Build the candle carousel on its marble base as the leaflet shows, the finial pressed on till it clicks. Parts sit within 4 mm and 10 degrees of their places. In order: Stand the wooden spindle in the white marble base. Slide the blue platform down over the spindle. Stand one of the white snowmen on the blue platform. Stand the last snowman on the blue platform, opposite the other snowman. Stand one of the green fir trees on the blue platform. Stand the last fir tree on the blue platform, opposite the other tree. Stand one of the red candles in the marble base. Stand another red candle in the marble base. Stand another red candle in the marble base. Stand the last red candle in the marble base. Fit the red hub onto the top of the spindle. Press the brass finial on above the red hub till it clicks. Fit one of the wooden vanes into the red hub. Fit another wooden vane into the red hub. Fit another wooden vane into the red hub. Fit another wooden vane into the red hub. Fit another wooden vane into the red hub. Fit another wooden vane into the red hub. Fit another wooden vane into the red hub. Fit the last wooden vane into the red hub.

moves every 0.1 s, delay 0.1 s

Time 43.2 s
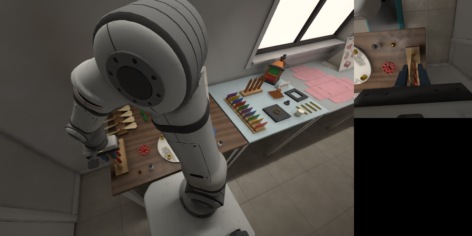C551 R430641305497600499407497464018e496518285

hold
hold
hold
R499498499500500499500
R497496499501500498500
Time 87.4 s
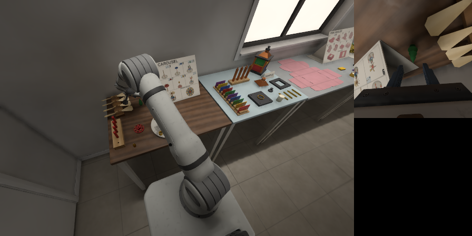C551 R431664430510587549402501518046e473559341

hold
R500500500
R500508500500500501500
R500521499
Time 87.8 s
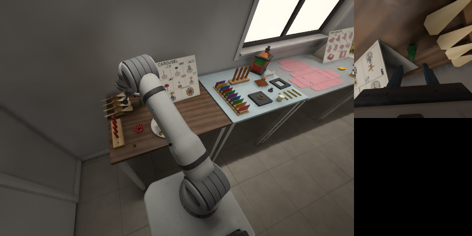C551 R431664430509587549402501518046e473559342

R500530499499500501500
R500530499
R500525500
R500519500
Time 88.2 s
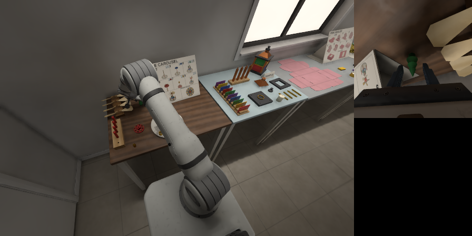C551 R431675430508587548402499518046e471565344

R500511500
hold
R500500500
hold
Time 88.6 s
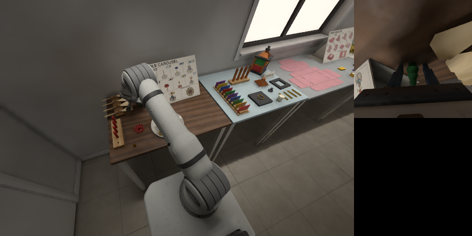C551 R431681430508587548402499518046e470569346

hold
R500499500500500500479
hold
hold
hold
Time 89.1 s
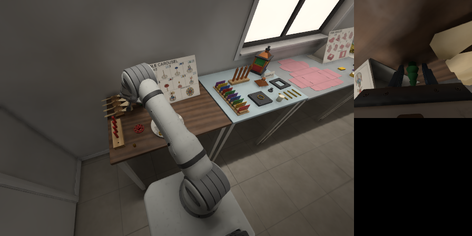C551 R431681430508587548402499518038e470569346

hold
R500500499500500500494
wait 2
R500497500
R500491500
